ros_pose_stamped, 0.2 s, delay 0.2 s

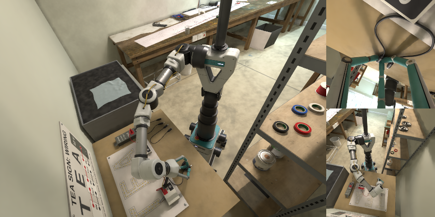R 553 50 12, -55 29 -78, -47 -88 0, 7, tips 0 -13 199, 4 7 197, -5 7 197. Base. Camera 860 178 835, -56 -42 -72, -50 86 -11
pose: {position: {x: 0.5527, y: 0.0502, z: 0.0119}, orientation: {x: -0.916, y: 0.229, z: 0.318, w: 0.080}}
gripper: {position: 0.0065}
thumb: {thumb_x: 0.0000, thumb_y: -0.0130, thumb_z: 0.1987}
index: {index_x: 0.0036, index_y: 0.0069, index_z: 0.1965}
middle: {middle_x: -0.0051, middle_y: 0.0065, middle_z: 0.1968}
base: {forward: 0.0000, left: 0.0000, turn_left: 0.000}

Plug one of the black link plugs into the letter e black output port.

pose: {position: {x: 0.5543, y: 0.0465, z: 0.0271}, orientation: {x: -0.954, y: 0.245, z: 0.167, w: 0.049}}
gripper: {position: 0.0000}
thumb: {thumb_x: 0.0000, thumb_y: -0.0007, thumb_z: 0.1955}
index: {index_x: -0.0022, index_y: -0.0009, index_z: 0.1937}
middle: {middle_x: 0.0010, middle_y: -0.0005, middle_z: 0.1937}
base: {forward: 0.0000, left: -0.0001, turn_left: 0.000}
